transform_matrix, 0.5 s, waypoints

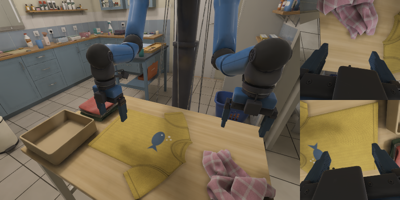R 626 -65 946, 0 0 -100, 0 -100 0, 94. L 519 370 957, 0 0 -100, 0 -100 0, 94. Base. Camera 951 287 1284, -74 -42 -53, -46 88 -5
right matrix: 1.000 0.000 0.000 0.626 0.000 -1.000 0.000 -0.065 0.000 0.000 -1.000 0.946; gripper: 0.094
left matrix: 1.000 0.000 0.000 0.519 0.000 -1.000 0.000 0.370 0.000 0.000 -1.000 0.957; gripper: 0.094
base: 0.000 0.000 0.000

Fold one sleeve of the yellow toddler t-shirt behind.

right matrix: 0.972 0.236 0.000 0.628 0.236 -0.972 0.000 -0.077 0.000 0.000 -1.000 0.937; gripper: 0.045
left matrix: 0.972 -0.236 -0.001 0.538 -0.236 -0.972 0.000 0.343 -0.001 0.000 -1.000 0.945; gripper: 0.054
